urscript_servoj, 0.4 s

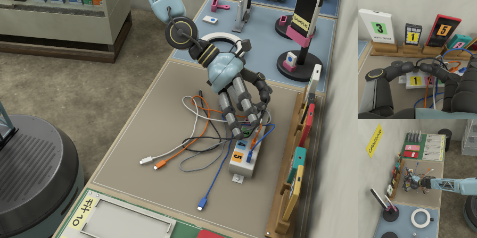R joints -41 72 -46 90 10 -22 124, 1008 91 71, 87 -18 -46, -12 -98 15, 12, tips 0 -21 158, 30 124 157, 0 15 160, -30 124 157. Torso joints 521. Camera 1022 -598 721, -23 64 -73, 94 33 -1
servoj([-0.7196, 1.2484, -0.7969, 1.5749, 0.1675, -0.3834, 2.1720])
rq_move(234)
set_thumb([0.000, -0.021, 0.158])
set_index([0.030, 0.124, 0.157])
set_middle([0.000, 0.015, 0.160])
set_ring([-0.030, 0.124, 0.157])
set_torso([0.521])

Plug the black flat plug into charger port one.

servoj([-0.7158, 1.2493, -0.7949, 1.5757, 0.1663, -0.3872, 2.1710])
rq_move(242)
set_thumb([0.000, -0.023, 0.158])
set_index([0.030, 0.125, 0.157])
set_middle([0.000, 0.007, 0.160])
set_ring([-0.030, 0.125, 0.157])
